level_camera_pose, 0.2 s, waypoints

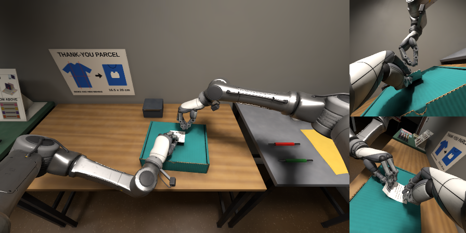R 50 498 480, -7 98 -16, -97 -3 25, 0, tips 18 46 134, 25 57 135, 6 55 134, -11 55 131. L 0 532 418, 38 64 67, -9 74 -66, 0, tips 18 -45 133, 25 -57 135, 7 -57 135, -11 -46 60. Base. Head 0 42. Camera 1443, 0 67 74, 100 0 0
R512624370493598484403497525000t500500500i500500500m500500500r500500500 L500633355538564567491574434000t500500500i500500500m500500500r500500500 B500500500 E500500

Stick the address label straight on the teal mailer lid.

R510626370493598484403497526000t500503499i500498499r500501500 L500633355537564568491575434000t494487495i499508496m500506497r500501501
